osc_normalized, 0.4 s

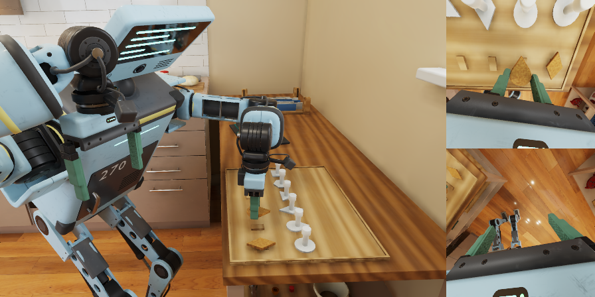R 378 -261 296, 0 0 -100, 0 -100 0, 110. L 507 66 69, 0 0 -100, 33 -94 0, 43. Base. Camera 784 -570 549, -46 79 -40, 87 50 -2

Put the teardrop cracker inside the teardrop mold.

[0.000, 0.000, 0.000, 0.000, 0.000, 0.000, -1.00, -0.203, 0.410, 0.307, -0.004, -0.009, -0.095, 0.24, 0.000, 0.000, 0.000]
